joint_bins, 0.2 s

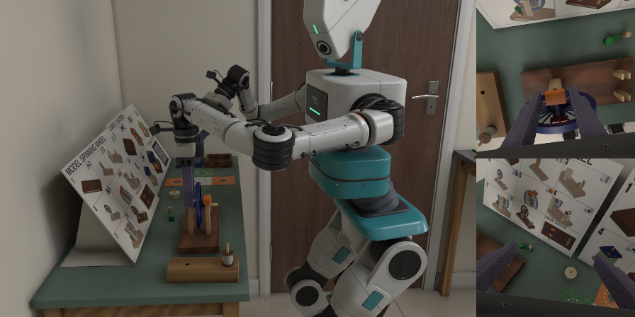R joints 53 44 -31 129 -127 96 36, 514 -175 994, 66 24 -71, 34 -94 0, 128. L joints 85 22 -76 79 83 -101 -129, 527 106 890, 0 0 -100, -9 -100 0, 45. Torso joints 288. Base. Camera 524 1203 1354, -11 -94 -31, -99 13 -2

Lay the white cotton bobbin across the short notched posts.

125 134 133 128 132 125 124 255 130 127 129 127 129 126 128 90 128 128 128 128
